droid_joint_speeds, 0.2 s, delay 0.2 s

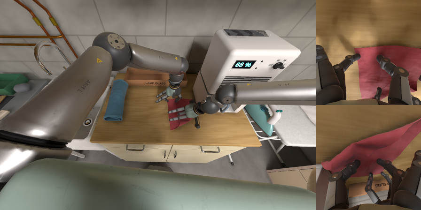R joints 101 45 -124 124 -41 -22 49, 494 -124 23, 35 29 -89, -38 91 15, 39, tips 0 -29 145, 23 103 129, 0 28 147, -23 100 132. L joints 101 -7 -126 67 -58 20 -99, 598 -45 18, 7 0 -100, 5 -100 1, 39, tips 0 30 145, 23 -102 130, 0 -27 147, -23 -102 129. Torso joints 779. Base. Head 6 54. Camera 126 6 596, 59 6 -81, 10 -100 0

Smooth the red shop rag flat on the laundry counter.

[0.07, 0.13, -0.02, 0.10, -0.14, 0.14, 0.01, 0.66, 0.000, 0.000, 0.000, 0.000, 0.000, 0.000, 0.000, 0.000, 0.000, 0.000, 0.000, 0.000, 0.00, 0.00, 0.00, 0.00, 0.00, 0.00, 0.00, 0.65, 0.000, 0.000, 0.000, 0.000, 0.000, 0.000, 0.000, -0.006, 0.001, 0.000, 0.000, 0.000, 0.000, 0.000, 0.000, 0.00, 0.00, 0.00]
